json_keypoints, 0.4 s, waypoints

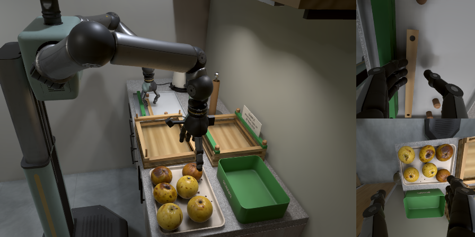R 504 -453 302, 0 0 -100, 0 100 0, 126, tips 0 -75 145, 23 74 147, 0 74 147, -23 74 147. L 467 389 37, 5 0 -100, 100 2 5, 34, tips 0 27 145, 23 -25 146, 0 -25 147, -23 -25 146. Base. Camera 278 -1125 863, 21 83 -53, 98 -21 5
{"right": {"points": [504.2, -453.4, 422.1, 504.1, -526.4, 302.1, 504.1, -380.3, 302.2], "thumb": [0.0, -75.3, 145.1], "index": [23.0, 73.7, 146.7], "middle": [0.0, 73.7, 146.7], "ring": [-23.0, 73.7, 146.7]}, "left": {"points": [461.0, 389.0, 156.5, 493.8, 389.6, 37.9, 439.7, 388.4, 35.3], "thumb": [0.0, 27.0, 144.9], "index": [23.0, -24.9, 146.3], "middle": [0.0, -24.9, 146.6], "ring": [-23.0, -24.8, 146.4]}, "base": [0.0, 0.0, 0.000]}

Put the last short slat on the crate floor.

{"right": {"points": [504.6, -453.6, 421.9, 504.4, -526.5, 301.9, 504.5, -380.4, 302.0]}, "left": {"points": [476.7, 390.0, 155.1, 510.0, 387.3, 36.7, 455.9, 390.8, 33.9], "thumb": [0.0, 26.4, 145.4], "index": [23.0, -24.1, 146.5], "middle": [0.0, -24.7, 146.8], "ring": [-23.0, -24.9, 146.3]}}
